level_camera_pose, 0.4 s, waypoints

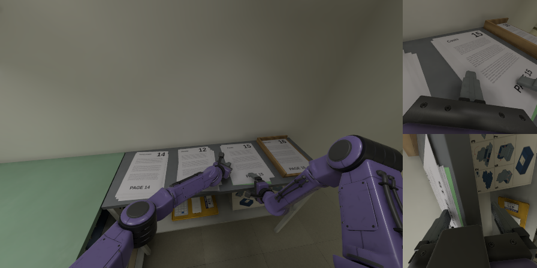R 284 668 444, -12 54 83, 8 84 -54, 92. L 163 619 535, 55 45 71, 79 0 -61, 0. Base. Camera 1510, 0 59 81, 100 0 0
R571667361488554583508584446092 L541655384555545571579500439000 B500500500

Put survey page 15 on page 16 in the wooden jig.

R582668345488554583508584446092 L541657384554546570579500439000 B500500499
